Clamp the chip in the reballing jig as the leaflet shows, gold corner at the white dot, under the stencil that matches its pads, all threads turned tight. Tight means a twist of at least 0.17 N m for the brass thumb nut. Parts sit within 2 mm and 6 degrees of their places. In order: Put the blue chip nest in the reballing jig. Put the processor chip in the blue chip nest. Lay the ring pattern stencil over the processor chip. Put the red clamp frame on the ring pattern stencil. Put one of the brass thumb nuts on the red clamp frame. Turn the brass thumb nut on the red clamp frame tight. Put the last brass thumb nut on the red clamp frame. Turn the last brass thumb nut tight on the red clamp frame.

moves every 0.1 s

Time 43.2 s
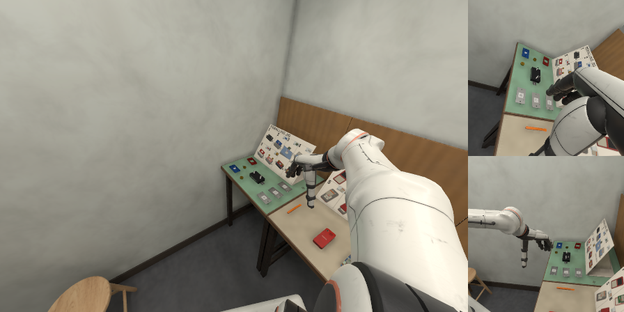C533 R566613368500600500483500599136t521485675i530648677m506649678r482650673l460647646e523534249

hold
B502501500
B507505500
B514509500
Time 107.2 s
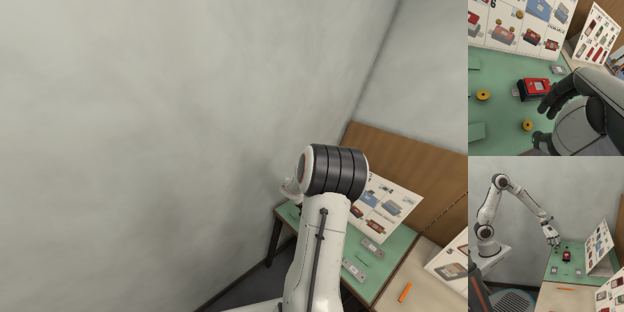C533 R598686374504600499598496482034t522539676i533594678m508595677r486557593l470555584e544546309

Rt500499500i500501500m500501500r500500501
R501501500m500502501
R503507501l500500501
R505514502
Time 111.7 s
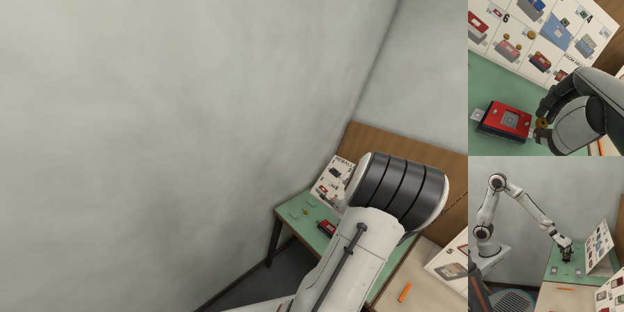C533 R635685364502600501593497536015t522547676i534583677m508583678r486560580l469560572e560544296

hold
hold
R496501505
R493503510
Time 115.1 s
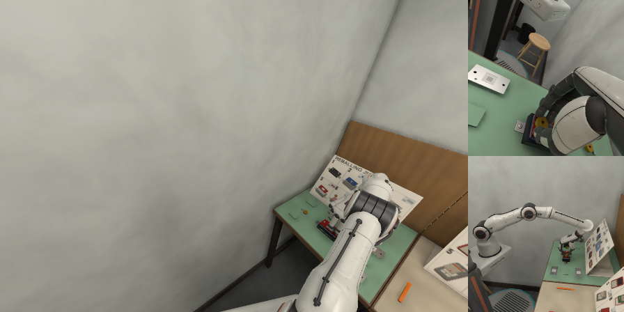C533 R633690369497600497406496467015t522548676i534584678m508583678r486561579l469560572e593592321

R499498500502507500500
hold
hold
Rt501511497i498493498
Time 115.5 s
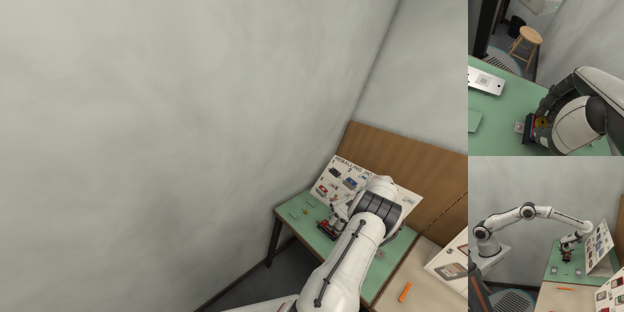C533 R633690369497600498404496473015t522548676i534584678m508583678r486561579l469560572e594591319

R500499499t500505499i499497499m500497499
R501499499t500499500i501500500m500501500
Ri500501500
R501499499500497500500t500498500i500501500m500501500
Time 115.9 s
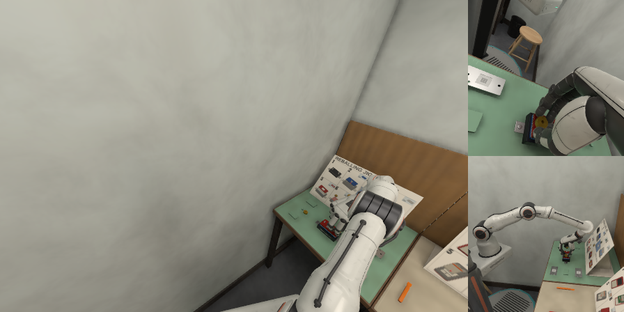C533 R633690369496600499404496472018t522546676i535586678m508585678r486561579l469560572e594591319

R500499499500486500500t500498500i499502500m500501500
R500499500500473500500t500498500m500502500
R499500501500459499500t501500500i500501499m500501499
R498500501500450499500i500501499m500501499
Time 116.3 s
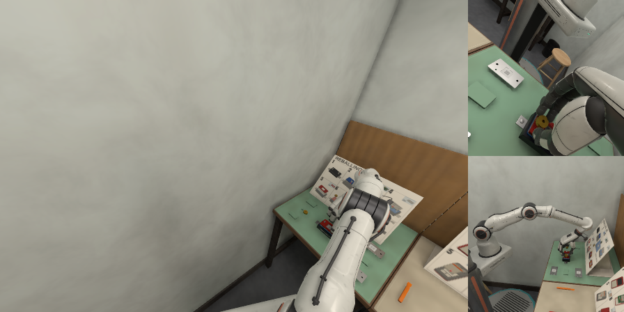C533 R633690369497600499421497438022t522545676i534588678m508588678r486561579l469560572e590594324

R498499500499446499500t500501500
R499498499498446499500
R498498499498446499500i500499500
R498498499499446499500
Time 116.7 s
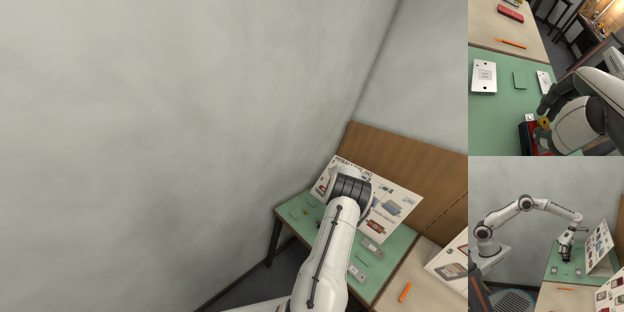C533 R633690369499600497502497400022t522545676i534588677m508588678r486561579l469560572e578582328

R497497499499446499500m500499500
R497497499499446499500r501500500l499500500
R497497499500447499500m500499500
R498498498500448499500
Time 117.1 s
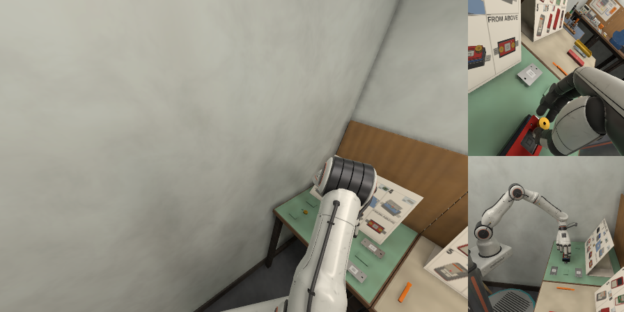C533 R633690370502600498574497433021t522545676i534588677m508587678r487561579l468560572e565563321

R498498497500449499500r499500500l501500500
R498498497501449499500
R498498497501451499500
R497499497501454500500
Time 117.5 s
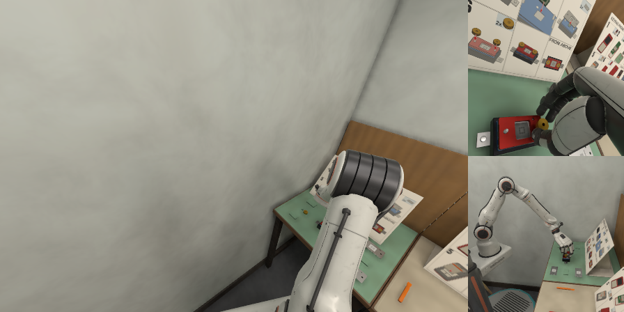C533 R633690370504600499600496494023t523544676i534588677m508587678r486561579l468560572e561550308

R497499497501461500500t498499500i499497501m501496500r500496515l502496513
R497499496501475500500
R497500498502488501500i500496500m500496500
Ri500499500m500499500
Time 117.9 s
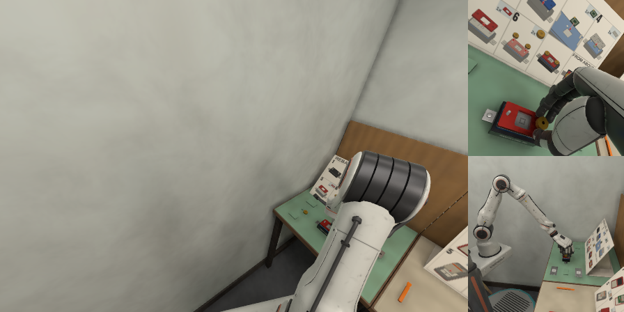C533 R632690369503600501594497535021t522543676i534585678m509585678r486557594l470555584e561546301

R499499499t500506499i500498499m500497499r500501499l500500499
R499499499500500500500t501511497i499495498m500495497r500500496l500500496
Rt501514497i499493498m499493497r500500496l501500496
Rr500500496l501501496
